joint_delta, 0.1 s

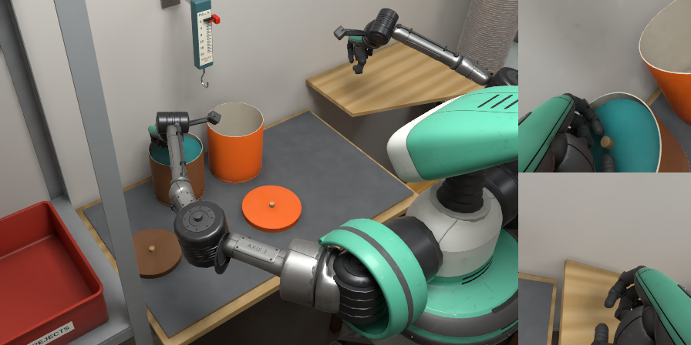R joints 90 56 -70 90 54 -86 57, 599 -346 263, 4 -3 -100, 88 -48 5, 11, tips 17 29 106, 18 66 108, 6 43 74, -10 40 66, -22 39 60. L joints 86 32 -80 60 75 -52 11, 699 183 146, 5 -2 -100, -95 31 -5, 15, tips 17 -25 106, 17 -67 108, 6 -43 72, -10 -41 63, -22 -39 57. Torso joints 314. Base. Camera -295 696 1111, 57 -46 -68, -61 -79 3

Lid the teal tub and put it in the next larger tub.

R500500500500500500500499t500501500i500500500m500500499r500500500l500500500 L509500505501502489499501t500500500i500501500m500500502r500500502l500499502 B500500500
